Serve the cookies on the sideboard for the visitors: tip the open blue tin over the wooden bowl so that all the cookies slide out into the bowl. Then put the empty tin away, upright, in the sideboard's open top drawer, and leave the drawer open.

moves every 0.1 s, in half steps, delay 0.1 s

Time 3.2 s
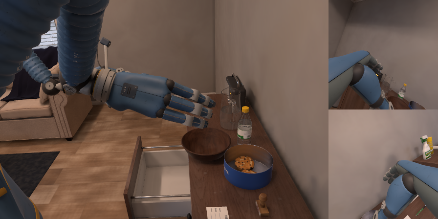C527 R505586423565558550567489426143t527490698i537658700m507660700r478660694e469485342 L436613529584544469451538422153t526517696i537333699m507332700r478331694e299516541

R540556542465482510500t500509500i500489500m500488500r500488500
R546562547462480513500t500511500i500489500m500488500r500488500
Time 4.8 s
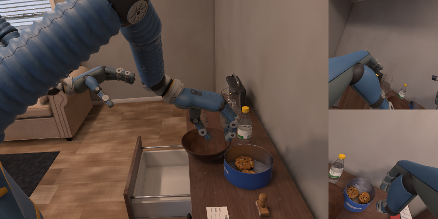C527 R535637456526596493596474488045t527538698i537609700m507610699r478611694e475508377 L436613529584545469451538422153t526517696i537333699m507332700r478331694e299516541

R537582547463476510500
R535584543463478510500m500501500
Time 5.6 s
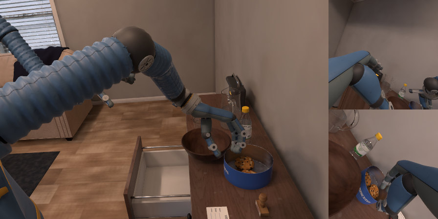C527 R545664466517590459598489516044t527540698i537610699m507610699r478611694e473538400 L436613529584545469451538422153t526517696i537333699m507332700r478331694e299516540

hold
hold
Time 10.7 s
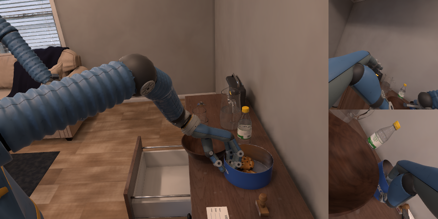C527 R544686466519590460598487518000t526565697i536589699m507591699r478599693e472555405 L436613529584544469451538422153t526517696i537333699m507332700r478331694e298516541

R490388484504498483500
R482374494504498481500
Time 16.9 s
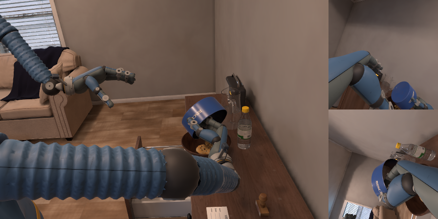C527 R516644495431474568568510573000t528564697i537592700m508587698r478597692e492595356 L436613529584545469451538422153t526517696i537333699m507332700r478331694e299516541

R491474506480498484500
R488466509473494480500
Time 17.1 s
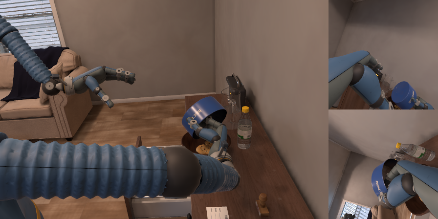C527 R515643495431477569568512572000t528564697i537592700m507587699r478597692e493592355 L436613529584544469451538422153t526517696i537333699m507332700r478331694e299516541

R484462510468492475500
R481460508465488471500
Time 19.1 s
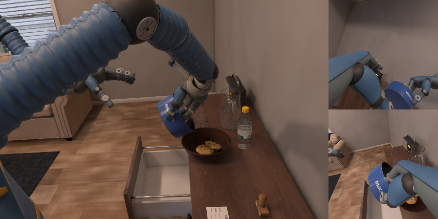C527 R492634497439579506538522590000t526566696i536592700m507590700r478597692e477516382 L436613529584544469451538422153t526517696i537333699m507332700r478331694e299516541

R467504497498470464500
R466504495500470463500
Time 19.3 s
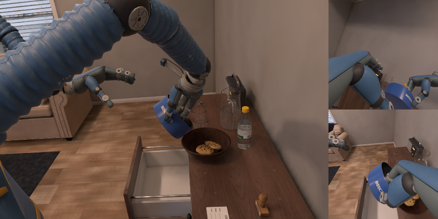C527 R489635496448585499532521592000t526566696i536592700m507590700r478598693e473512386 L436613529584544469451538422153t526517696i537333699m507332700r478331694e299516541

R469508497502470463500
R469510497504468464500
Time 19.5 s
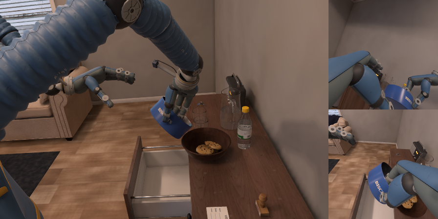C527 R487637496457590494526519595000t526566696i536592700m507590700r478598693e469509388 L436613529584544469451538422153t526517696i537333699m507332700r478331694e299516541

R470514496508468463500t499517494m500495498r501497499
R471516498510470465500
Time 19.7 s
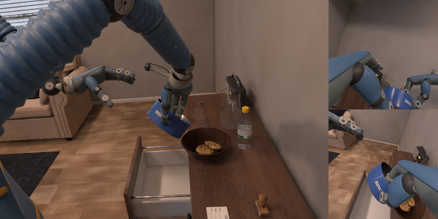C527 R485638496468594491520516597000t526566696i536591700m507591700r478598693e466506389 L436613529584544469451538422153t526517696i537333699m507332700r478331694e299516541

R473518498512470464500
R473520500513470466500
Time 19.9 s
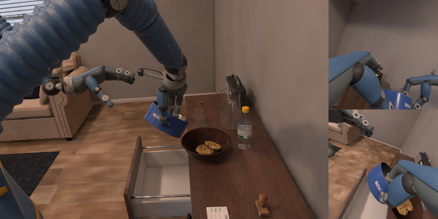C527 R483640496480597490512512598000t526566697i536591700m507591700r478598693e464504390 L436613529584544469451538422153t526517696i537333699m507332700r478331694e299516541

R476524501513470468500
R478528501515470468500
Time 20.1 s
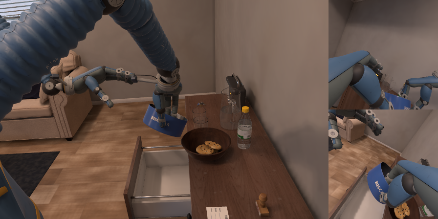C527 R482642496491599492505508600000t525565697i536591699m507591700r478599693e463502390 L436613529584544469451538422153t526517696i537333699m507332700r478331694e299516541

R480532502517470467500
R480532502519472467500
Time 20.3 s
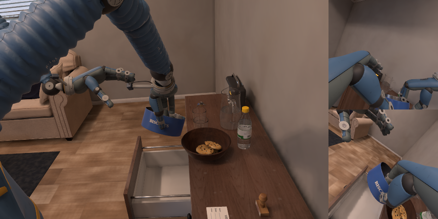C527 R481644496499600494499506600000t525565697i536591699m507591700r478599693e463502389 L436613529584544469451538422153t526517696i537333699m507332700r478331694e299516541

R482536504522474468500
R482540504523476468500
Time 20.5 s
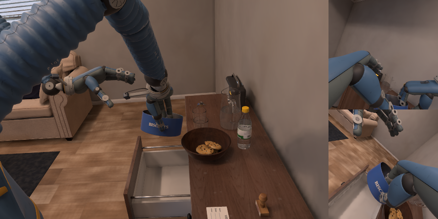C527 R480647497510600499490502600000t525565697i536591699m507591700r478599693e465503389 L436613529584544469451538422153t526517696i537333699m507332700r478331694e299516541

R485552506525478468500
R487566505525480468500e558592495
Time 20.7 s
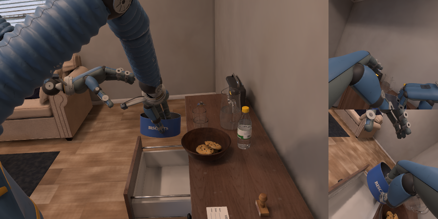C527 R479652498522597507481497598000t525565697i536590699m507591700r478599693e467506388 L436613529584544469451538422153t526517696i537333699m507332700r478331694e299516541

R491588504523486474500e562616502
R494612499518492481500
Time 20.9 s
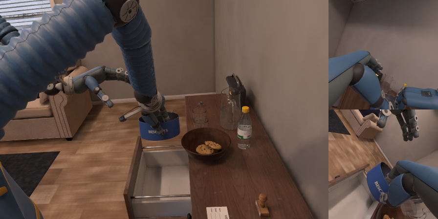C527 R478657500531594515475492596000t525565697i536590699m507591700r478600693e470511388 L436613529584544469451538422153t526517696i537333699m507332700r478331694e299516541

R496626499
R497632497507498496500
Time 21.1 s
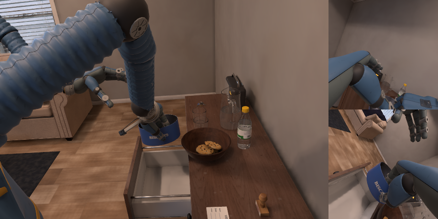C527 R478665501537591521471490595000t525565697i536590699m507591700r478600693e474520390 L436613529584544469451538422153t526517696i537333699m507332700r478331694e299516541

R499632496t500517494i500482493
R497634497
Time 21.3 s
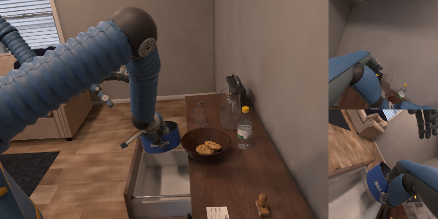C527 R478677501539589523471489595000t525565697i536590699m507591700r478600693e477530392 L436613529584545469451538422153t526517696i537333699m507332700r478331694e299516541

R499632496e527650502 L499496496
R497630497e520650499
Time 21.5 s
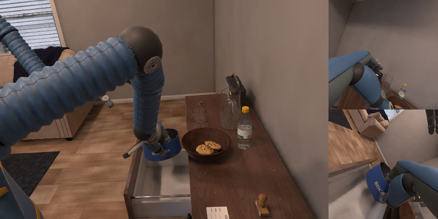C527 R478688501539589523470489595000t525565697i537590699m507591700r478600694e478540394 L436613529584545469451538422153t526517696i537333699m507332700r478331694e299516541

R499624496
R499618494
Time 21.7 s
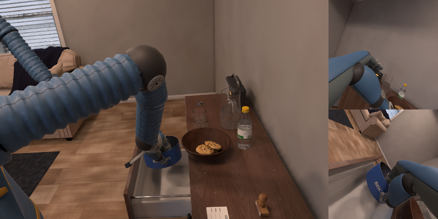C527 R478697501539589523470489595000t525565697i537590699m507591700r478600694e480551395 L436613529584545469451538422153t526517696i537333699m507332700r478331694e299516540

R499610494
R499604494
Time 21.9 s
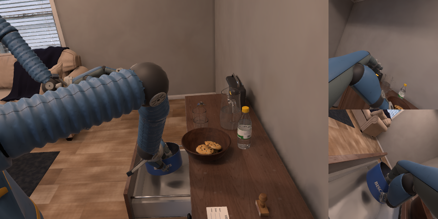C527 R478708501538590522470489595000t525565697i537590699m507591700r478600694e480561396 L436613529584545469451538422153t526517696i537333699m507332700r478331694e299516540

R497596497t501517494i500483493r500494498
R497588497e492616483
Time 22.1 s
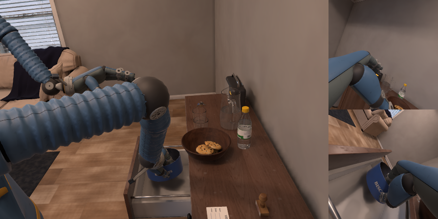C527 R478720501538590522470489595000t525565697i537590699m507591700r478600694e479570396 L436613529584545469451538422153t526517696i537333699m507332700r478331694e299516540

R497574497
R499560496
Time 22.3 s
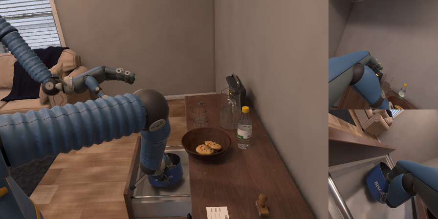C527 R478728501538590523470489595000t526565697i537590699m507591700r478600694e478579396 L436613529584545469451538422153t526517696i537333699m507332700r478331694e299516540

R499534496
R499514496
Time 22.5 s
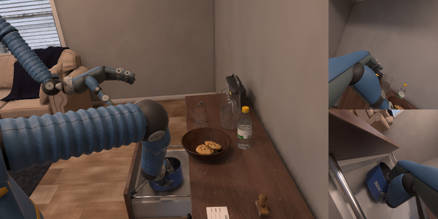C527 R478734501538589523470489595000t526565697i537590699m507591700r478600694e477585395 L436613529584545469451538422153t526517696i537333699m507332700r478331694e299516540

hold
hold
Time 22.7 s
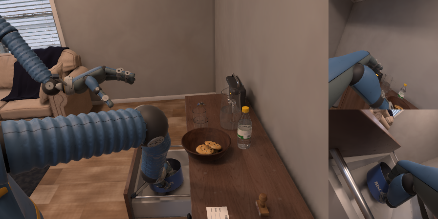C527 R478736501538589523470488595000t526565697i537590699m507591700r478600693e477588395 L436613529584545469451538422153t526517696i537333699m507332700r478331694e299516540

R500496498502500502500
hold
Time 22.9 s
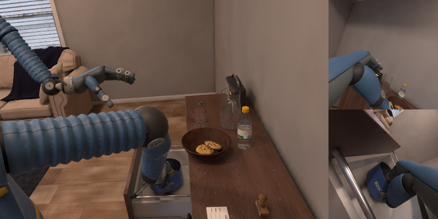C527 R478736501538589523470488595000t526565697i537590699m507591700r478600693e477588394 L436613529584544469451538422153t526517696i537333699m507332700r478331694e299516540

hold
R498494498502500502500
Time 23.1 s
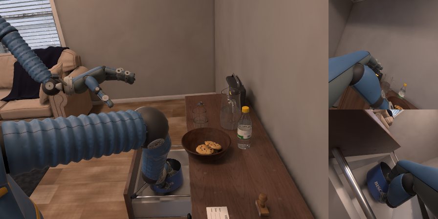C527 R478736501538589523470488595000t526565697i537590699m507591700r478600693e477588394 L436613529584544469451538422153t526517696i537333699m507332700r478331694e299516540

Rt502517494m501494497r500494498
hold
R498496498
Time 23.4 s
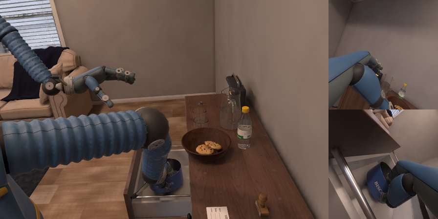C527 R478736501537590523470488595000t526565697i537590699m507591700r478599693e478588394 L436613529584544469451538422153t526517696i537333699m507332700r478331694e299516541

R500502498
R498506498
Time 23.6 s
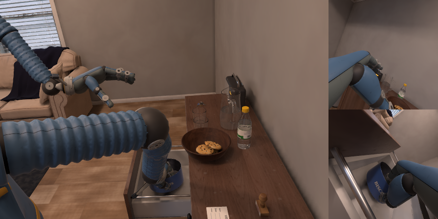C527 R478736501537590523470488595000t526565697i538590699m508590700r478599693e478589394 L436613529584544469451538422153t526517696i537333699m507332700r478331694e299516541

R500508498
R498510498
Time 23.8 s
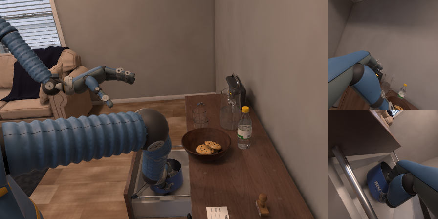C527 R478737501537590523470488595000t526565697i538590699m508590700r478599693e477589394 L436613529584544469451538422153t526517696i537333699m507332700r478331694e299516540

R500510498
R498510498
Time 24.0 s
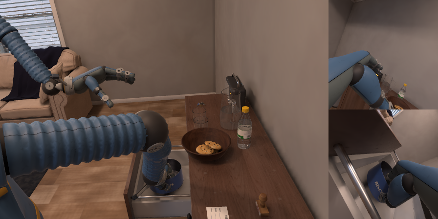C527 R478739501537590524471487595000t527564697i538589699m508590700r478598693e477591394 L436613529584544469451538422153t526517696i537333699m507332700r478331694e299516540

R498508498
R497510497
